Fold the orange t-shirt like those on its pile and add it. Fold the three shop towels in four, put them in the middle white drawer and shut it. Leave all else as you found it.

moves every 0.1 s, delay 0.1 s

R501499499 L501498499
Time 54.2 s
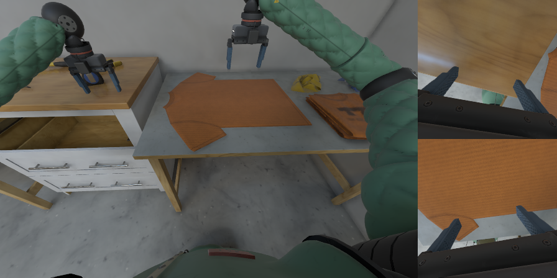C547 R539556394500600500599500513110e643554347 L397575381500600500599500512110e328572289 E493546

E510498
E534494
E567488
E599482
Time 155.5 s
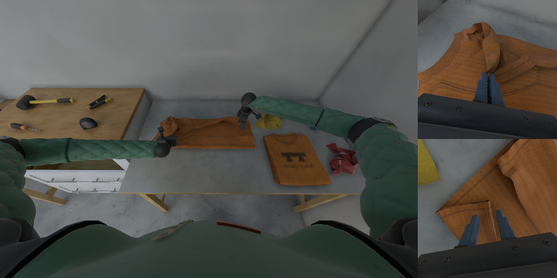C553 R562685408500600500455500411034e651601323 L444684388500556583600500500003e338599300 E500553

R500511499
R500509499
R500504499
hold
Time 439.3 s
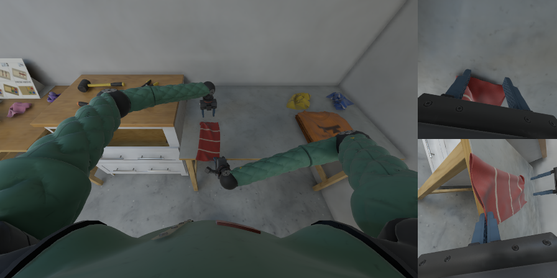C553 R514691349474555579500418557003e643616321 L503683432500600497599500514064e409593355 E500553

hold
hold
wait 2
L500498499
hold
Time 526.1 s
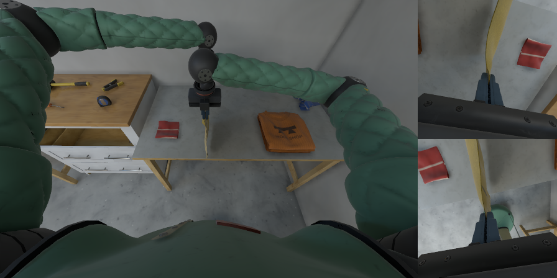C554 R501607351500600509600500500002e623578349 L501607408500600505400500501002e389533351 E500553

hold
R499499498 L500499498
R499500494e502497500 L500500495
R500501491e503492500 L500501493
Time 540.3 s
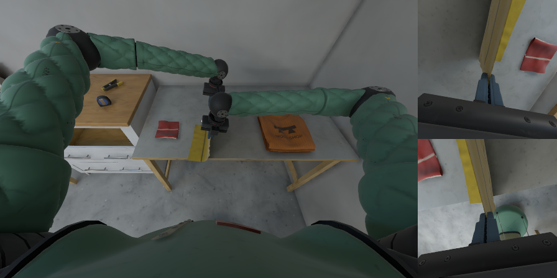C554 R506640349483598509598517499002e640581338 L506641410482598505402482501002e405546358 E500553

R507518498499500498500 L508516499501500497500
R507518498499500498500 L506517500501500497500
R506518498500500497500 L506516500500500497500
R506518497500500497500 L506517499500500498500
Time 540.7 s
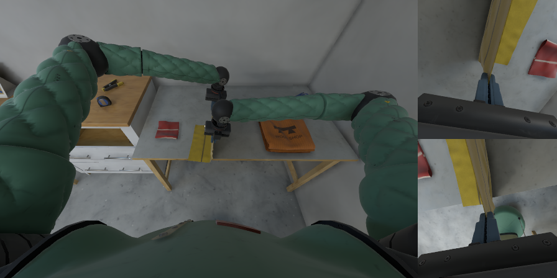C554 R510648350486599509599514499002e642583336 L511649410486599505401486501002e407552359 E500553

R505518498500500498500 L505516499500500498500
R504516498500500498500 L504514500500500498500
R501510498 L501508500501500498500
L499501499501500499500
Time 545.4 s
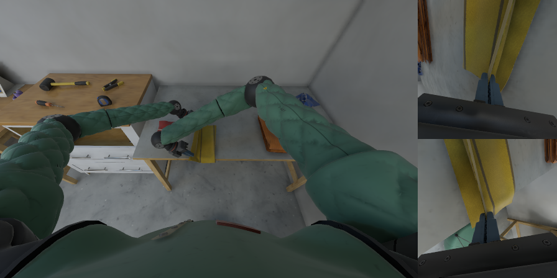C554 R482685351567574502574433492002e555584361 L489686411567574498426567507002e367602328 E500553

hold
hold
R507487497500500505500 L508485499501500506500e509485514
R515475497501500511500 L515473499502500511500e514470524
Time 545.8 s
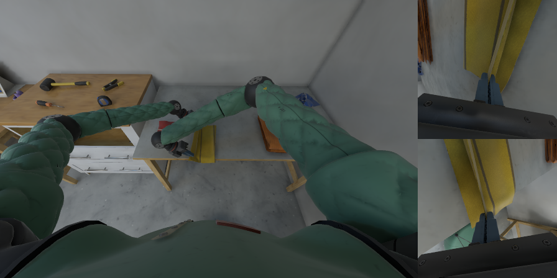C554 R482685351566575502575434492002e555584361 L489686410566575498426566507002e366602328 E500553

R520470498501500513500 L520468499502501514500
R521473497501500513500 L521471498501500514500
R520477497501500513500 L520475498501500514500
R520480497501501513500e545486498 L520478498501500514500
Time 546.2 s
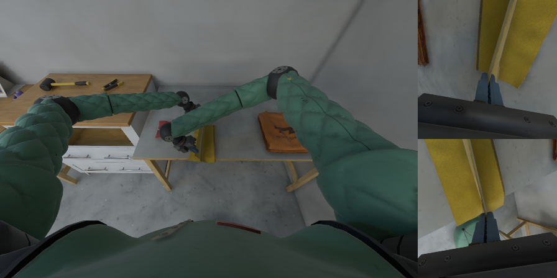C554 R489673350550586504586450491002e573576363 L497674410551586500414551509002e371588337 E500553

R521483497501501512500e545489495 L522481498501500513500e532477525
R525485497501500511500 L525484498502500513500e537479525
R529486496501500511500 L530485498502500513500e542482525
R530488496501500512500 L532486497501500512500e543486523
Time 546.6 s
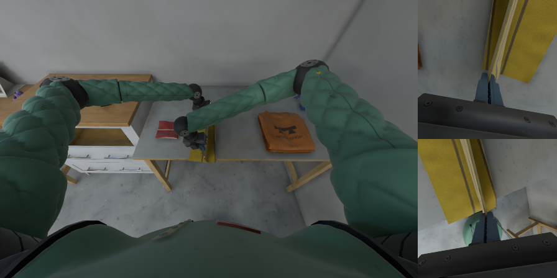C554 R499667350534594506594466490002e594570360 L506667410535594502407534510002e382577346 E500553

R529489497501500512500 L531486497501500512500e545485522
R527490496501500512500 L527488497502500513500
R520493497500500511500 L519492498502500513500
R512495498500500510500 L513493499502500511500
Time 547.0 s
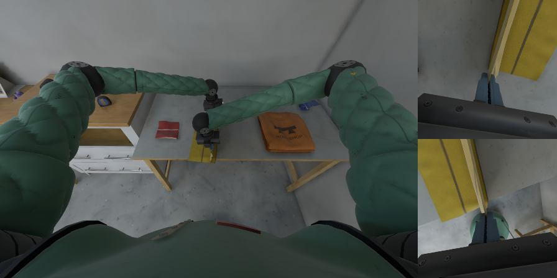C554 R510662349517598508598484490002e616567354 L517663409518598503402517510002e397569355 E500553

R502498498 L503496499
R494500498 L495498500500500501500
R486501499500500498500 L487500501500500499500
R483501500500500497500 L484500501500500498500
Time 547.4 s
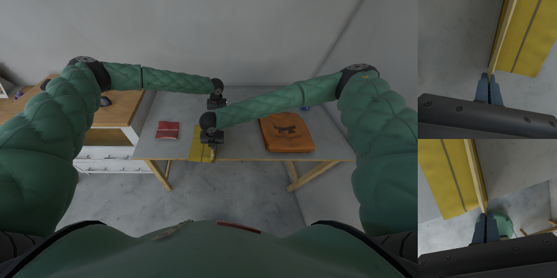C554 R511662349511599508599490490002e624568350 L518662409511599504401511511002e402566358 E500553

R481501499 L483500500500500498500
R482502499499500497500e475503510 L483501500500499497500
R482504499499500494500 L483502500500499494500
R482506499499500490500 L483504501499500491500
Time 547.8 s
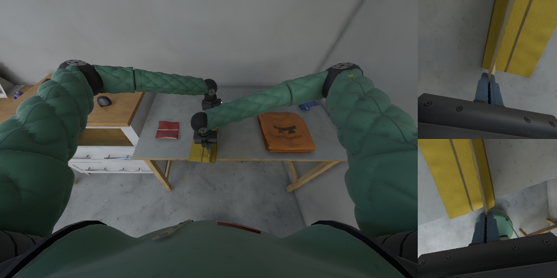C554 R504663349516599507598485490002e616569354 L512663409516599504402515510002e396568355 E500553

R481509499499500489500 L482508501499500490500e478519488
R480510500499500489500 L482510501500500489500e478520487
R481512499499500488500 L483511500499500489500e478524485
R482513499498500488500 L483512500499500488500e479526484
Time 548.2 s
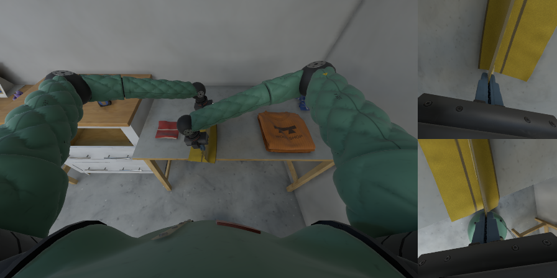C554 R496667350531595506595470490002e599570359 L505667410531595502405530510002e385573349 E500553

R483515499498500488500 L483514500499500488500
R484516499499500488500 L484515501499500488500
R485516499499500488500 L485516501499500488500
R486516499499500488500 L486516501499499488500
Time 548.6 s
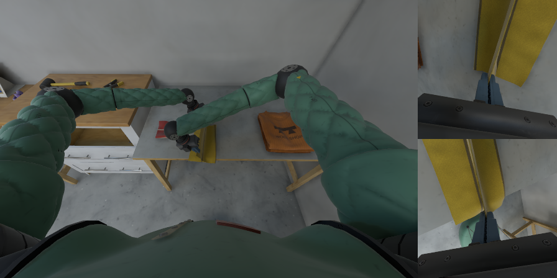C554 R490674350547588504588453491002e580574362 L498674410547588500412547509002e375583341 E500553

R487515499499500490500 L488514501500499490500
R489514499499500491500e465513498 L490513500500500492500
R491513499499500492500e469510498 L491513500500500493500
R491512498499500493500 L493512500499500493500
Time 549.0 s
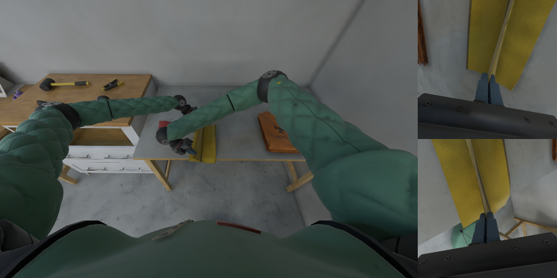C554 R485681351559580503580441492002e566579362 L492681411559581499420559508002e369593334 E500553

R492512498500500493500 L494511500499500493500e501521492
R494510499500500493500 L495509501500500493500
R496505499 L497505500
hold
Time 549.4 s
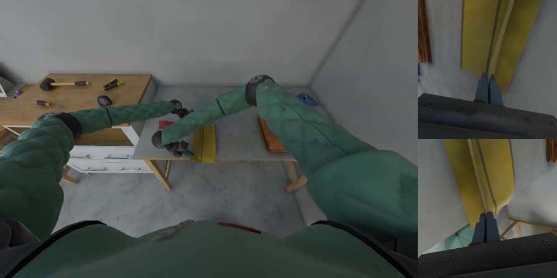C554 R482686351567574502574434492002e555583361 L489686411567574498426567508002e367600330 E500553

hold
hold
R499502499 L501500501
R497505501 L500503502
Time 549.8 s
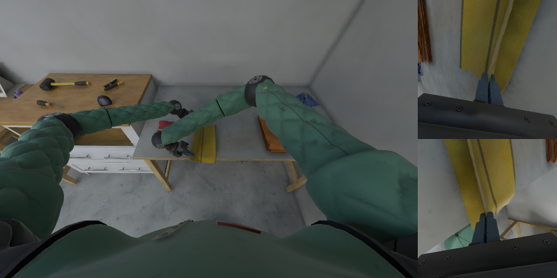C554 R481686351567575502574434492002e555583361 L489686411567574498426567508002e367601329 E500553

R496506501 L500505502
R497505501500500500514 L500504503500500500514
R499502500500500500507 L502501502500500500507
R502498499500500500515 L504498500500500500515
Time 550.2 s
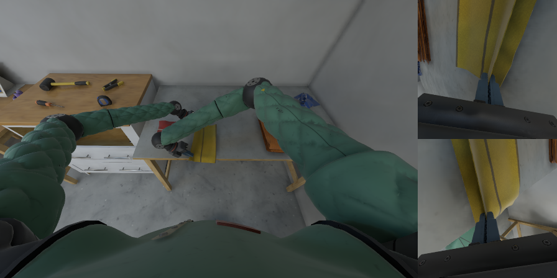C554 R480689352567574502574434492008e553585360 L489689412567574498426567508002e368603329 E500553

R504495499 L506495498
R503495499500500500510 L504494498500500501510
R497495499 L497494499
R491496499 L490494500
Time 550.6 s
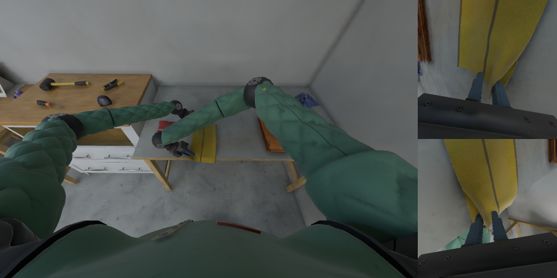C554 R481688352567574502574434493018e554585360 L490687412567574498426567508018e368603330 E500553

R487496499 L485494500e497500497
R486496499 L484494501e497500497
R486495499 L485493501e497501497
R487495498500500500504 L486494500500499500505e497501497
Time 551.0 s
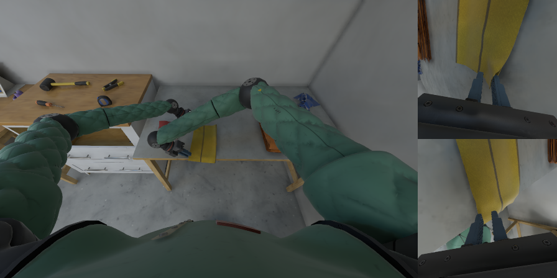C554 R475687352567574502574433493018e550585360 L484686413567574498426567508018e365601328 E500553

R492491496502498503500 L486490498500495503500
R498487494503495507508 L487486495500491506500
R501485492504493510500 L489482493499488507500
R503484491504493511505 L489481493499486508500
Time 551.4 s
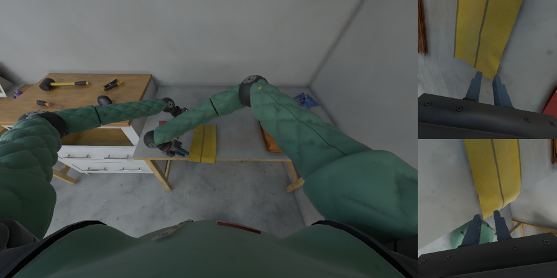C554 R472683351562578507579439494026e549583360 L478682412563578504422563500023e360596325 E500553

R503484491504493510500 L489482493499485508500
R503484492504493510505e515485504 L488483494498485508505e493475502
R501484492504492511500 L487483493498486508500
R502483492504493511504 L487482493499486509507
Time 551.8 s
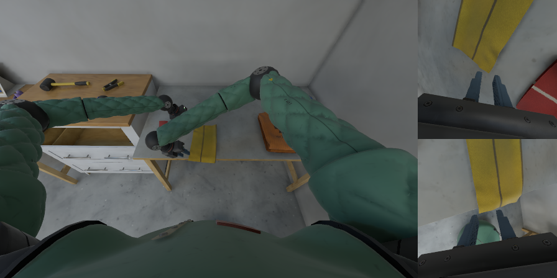C553 R473676348547586519588452500036e557576363 L472674410551585515418553481023e354583325 E500553

R503483491504493510500 L488482492499486509500
R503484492504493509500 L490483493498487508500
R502490494503496506500 L494490495499491505500
hold
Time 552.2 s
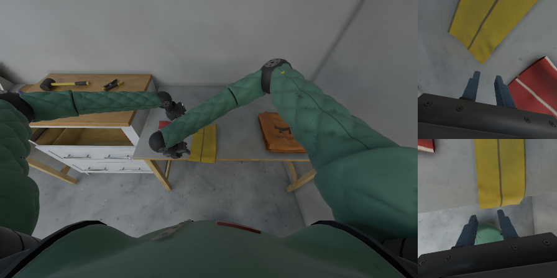C553 R473670344531591528593465507040e565570364 L466667407537590522418543463030e351575324 E500553

L500499499
hold
hold
hold
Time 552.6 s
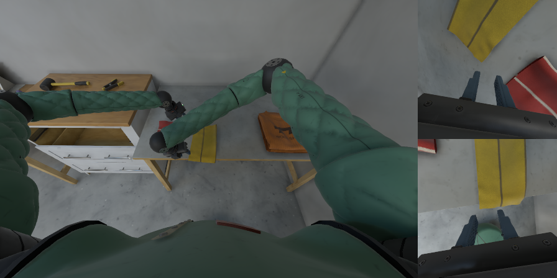C554 R473670344531591529594466507040e566570364 L466667407536590523418543462030e351574324 E500553

hold
hold
L502499498
hold
R500499499
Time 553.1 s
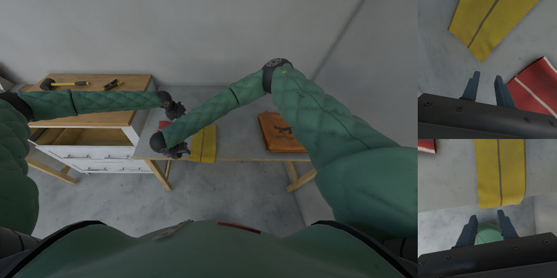C553 R474670344531591529594466507040e566570364 L466667407536590523418543462030e351574324 E500553

hold
L501498498
hold
R509498499499498504505 L500497496498499500506
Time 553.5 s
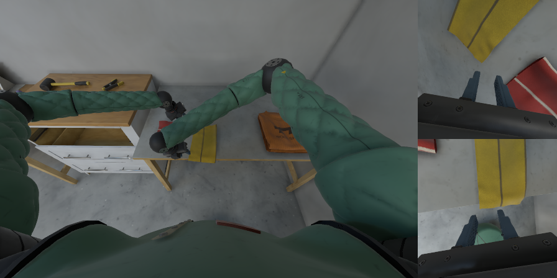C553 R473670344531591529594466507040e566570364 L466667407536590523418543462030e351574324 E500553

R524497499497495510500 L497495491496496500500
R535495498497494513500e565496496 L496494487494494500505
R537495497497493514500e568495492 L497494485494494500500
R534496497496493515500e568498487 L496494485494493500500
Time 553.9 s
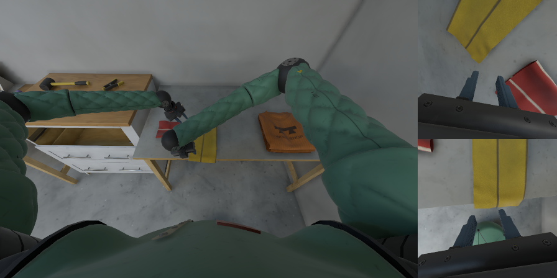C554 R482669344518595527596478514045e583569363 L465666404535591520420540456035e350573322 E500553

R532496497496493515500 L495495485494493500500
R531497497496493515504 L495496485494493500505
R528498497496494514500 L497497485494493500500e499500499
R526498497496494515503 L498497484494493499507e500499500
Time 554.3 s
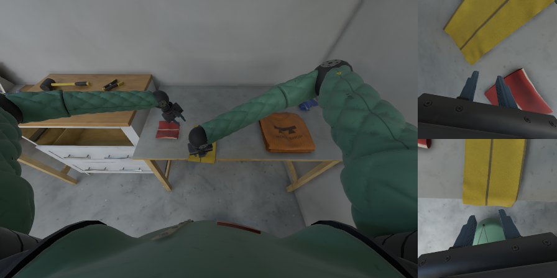C553 R495668343494597522597500525045e613568356 L462665398534593515425536444035e346572320 E500553

R524498497496493515500 L498496484494494499500
R522499497496493515500 L498497484494494500500
R518499497496493515500e546501471 L499497484494493500500
R513499496498493512503e531500478 L500498484495493499504
